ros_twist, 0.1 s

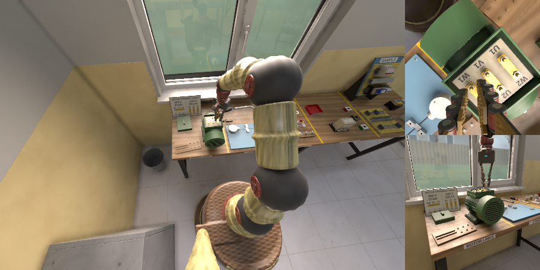R 603 10 221, 0 0 -100, 64 76 0, 14. Camera 46 184 950, 51 -6 -86, -11 -99 0

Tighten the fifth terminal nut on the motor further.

twist: {linear: {x: -0.013, y: -0.001, z: -0.007}, angular: {x: -0.02, y: -0.01, z: 1.11}}
gripper: {position: 0.014}
